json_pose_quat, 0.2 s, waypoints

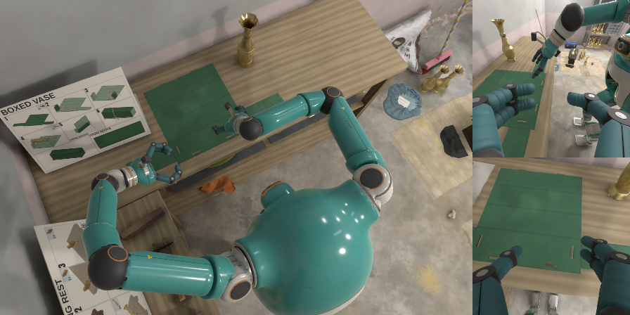R 509 -1 109, 58 5 -81, 16 -99 5, 92, tips 0 -55 146, 12 54 147, -12 54 147. L 415 233 235, 7 -91 -41, -100 -7 -2, 44, tips 0 31 129, 12 -30 130, -12 -30 130. Base. Camera 33 247 1325, 26 -16 -95, -47 -88 3
{"right": {"position": [0.509, -0.001, 0.109], "rotation": [0.001, 0.948, 0.085, 0.307], "gripper": 0.092, "thumb": [0.000, -0.055, 0.146], "index": [0.012, 0.054, 0.147], "middle": [-0.012, 0.054, 0.147]}, "left": {"position": [0.415, 0.233, 0.235], "rotation": [0.366, 0.609, -0.577, 0.404], "gripper": 0.044, "thumb": [0.000, 0.031, 0.129], "index": [0.012, -0.030, 0.130], "middle": [-0.012, -0.030, 0.130]}, "base": [0.000, 0.000, 0.000]}

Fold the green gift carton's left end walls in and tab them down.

{"right": {"position": [0.522, 0.013, 0.090], "rotation": [0.023, 0.952, 0.046, 0.303], "index": [0.012, 0.055, 0.147], "middle": [-0.012, 0.055, 0.147]}, "left": {"position": [0.414, 0.233, 0.235], "gripper": 0.045, "index": [0.012, -0.031, 0.131], "middle": [-0.012, -0.031, 0.131]}}
